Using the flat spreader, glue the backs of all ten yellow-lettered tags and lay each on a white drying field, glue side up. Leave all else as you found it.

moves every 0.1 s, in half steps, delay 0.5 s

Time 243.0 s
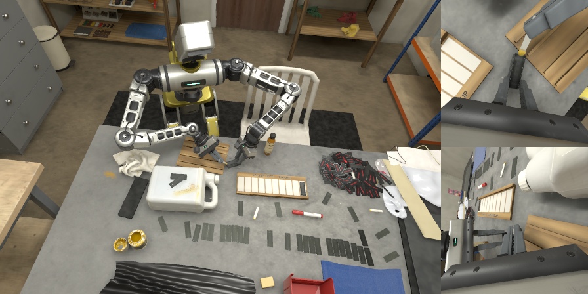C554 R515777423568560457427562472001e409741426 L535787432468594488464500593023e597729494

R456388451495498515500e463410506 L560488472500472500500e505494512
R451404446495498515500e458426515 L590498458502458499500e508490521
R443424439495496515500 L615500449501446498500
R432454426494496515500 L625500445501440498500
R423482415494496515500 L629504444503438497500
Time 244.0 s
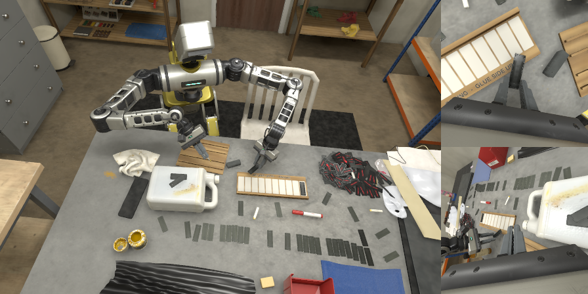C554 R495739402556570455417544465001e392710428 L562782420476594477428498569023e600725500

R405502399495498517500e494498505 L560500474499472498500
R405502399493498517500 L529500486501486498500
R409506400493496517500 L510500495501496498500
R413524407493496517500
R421544414493498517500
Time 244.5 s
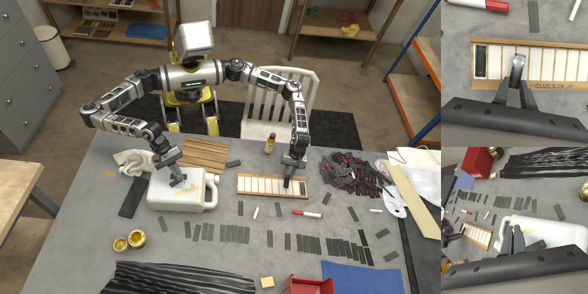C554 R470739375546575453413529461001e381711434 L596782406493595471402499520023e597725494

R429568423493498517500
R440580434493496517500
R456570451494498513500
R472548469497500510500
R486524483498500506500
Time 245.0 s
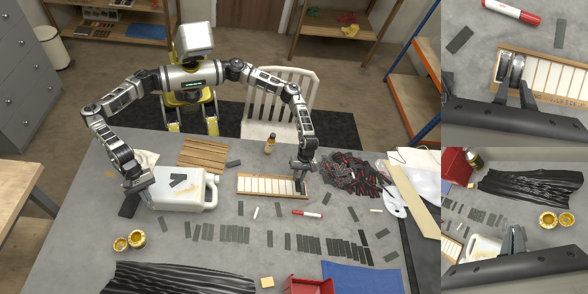C554 R447740350537578450411515457001e383712432 L604782403498595470400500506023e596725490

hold
R500502500
hold
hold
hold
